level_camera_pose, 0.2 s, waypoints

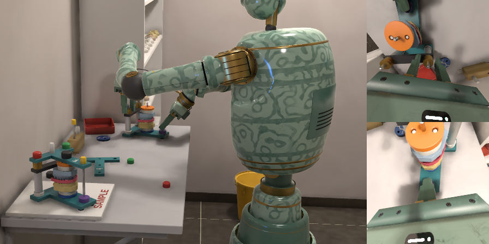R -62 594 1996, -62 78 3, 5 0 100, 0. L -193 526 1986, 0 100 0, -57 0 -82, 36. Base. Camera 1486, 1 28 96, 100 -3 0
R485648749438578503505500600000 L452631747500600500443500418036 B500500500

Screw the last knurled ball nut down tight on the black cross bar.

R485650749439579503505501600000 L452632747500600500443500418036
